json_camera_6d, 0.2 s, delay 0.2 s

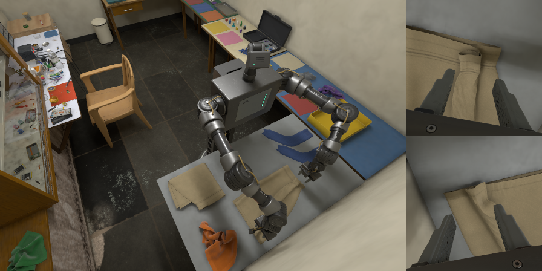R 313 519 1067, -1 57 82, -49 -72 49, 51. L 634 265 1239, -1 57 82, 49 72 -49, 50. Base. Camera 2038, 1 -56 -83
{"right": {"position": [0.313, 0.519, 1.067], "rotation": [-0.872, 0.399, -0.283, -0.489, -0.719, 0.495], "gripper": 0.051}, "left": {"position": [0.634, 0.265, 1.239], "rotation": [0.871, -0.401, 0.283, 0.491, 0.721, -0.490], "gripper": 0.050}, "base": [0.000, 0.000, 0.000]}

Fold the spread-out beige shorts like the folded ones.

{"right": {"position": [0.313, 0.518, 1.065], "rotation": [-0.872, 0.399, -0.283, -0.489, -0.719, 0.493], "gripper": 0.051}, "left": {"position": [0.634, 0.264, 1.236], "rotation": [0.871, -0.402, 0.281, 0.491, 0.721, -0.489], "gripper": 0.050}, "base": [0.000, 0.000, 0.000]}
